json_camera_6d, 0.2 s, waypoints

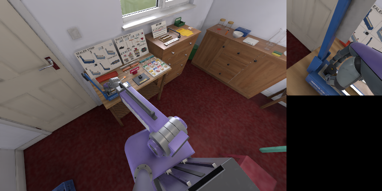R -331 -34 907, -10 60 79, -77 -55 32, 28, tips 15 25 122, 24 68 123, 7 68 122, -7 28 66, -16 31 56. Base. Camera 831, 0 -55 -84
{"arm": {"position": [-0.331, -0.034, 0.907], "rotation": [-0.631, 0.577, -0.518, -0.769, -0.554, 0.320], "gripper": 0.028, "thumb": [0.015, 0.025, 0.122], "index": [0.024, 0.068, 0.123], "middle": [0.007, 0.068, 0.122], "ring": [-0.007, 0.028, 0.066], "little": [-0.016, 0.031, 0.056]}, "base": [0.000, 0.000, 0.000]}

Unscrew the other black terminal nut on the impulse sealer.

{"arm": {"position": [-0.333, -0.033, 0.906], "rotation": [-0.885, 0.317, -0.341, -0.450, -0.769, 0.453], "gripper": 0.035, "thumb": [0.015, 0.023, 0.121], "index": [0.024, 0.071, 0.123], "middle": [0.007, 0.071, 0.122], "ring": [-0.008, 0.029, 0.071], "little": [-0.017, 0.032, 0.066]}, "base": [0.000, 0.000, 0.000]}
